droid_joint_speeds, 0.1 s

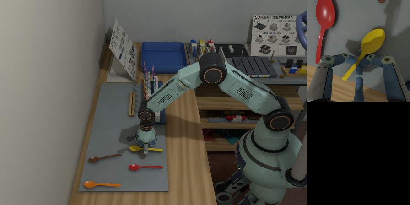R joints 3 44 90 5 40 84, 549 -16 875, 1 5 -100, -1 -100 -5, 7, tips 0 -14 132, 8 6 131, -8 6 131. Torso joints 303. Base. Camera 523 910 1973, -1 -76 -65, -100 -1 2

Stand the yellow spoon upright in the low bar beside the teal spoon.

[0.00, -0.03, 0.00, 0.00, 0.03, 0.00, 1.00, 0.000, 0.000, 0.000, 0.000, 0.000, 0.000, 0.000, 0.000, 0.000, 0.000, 0.000, 0.000, 0.00]
